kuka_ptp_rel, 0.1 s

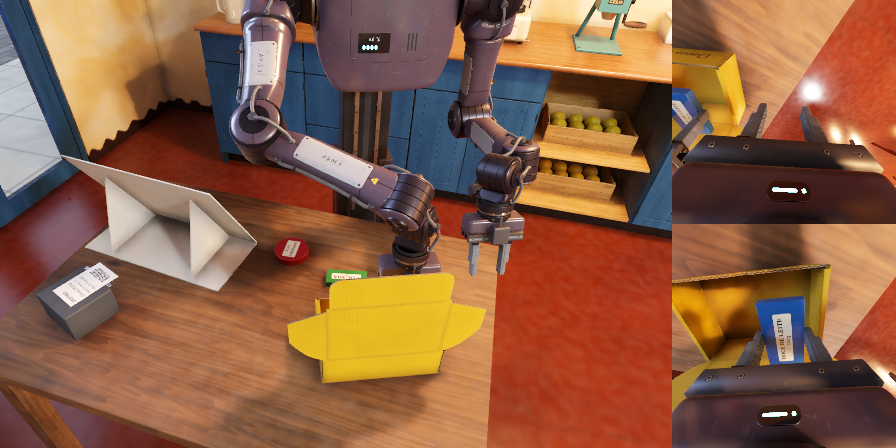R joints 57 12 -80 70 -77 -36 143, 477 -11 127, 9 -1 -100, 3 100 0, 56. L joints -9 3 0 112 -54 -86 53, 425 174 162, 26 0 -97, 3 100 0, 48. Torso joints 891. Base. Camera 1071 -226 844, -77 10 -63, 12 99 1

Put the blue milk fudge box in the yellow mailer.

R: PTP_REL {A1 -0.94, A2 -0.28, A3 -0.75, A4 -1.60, A5 2.35, A6 -0.14, A7 -1.93}
R: GRIP(51.3)
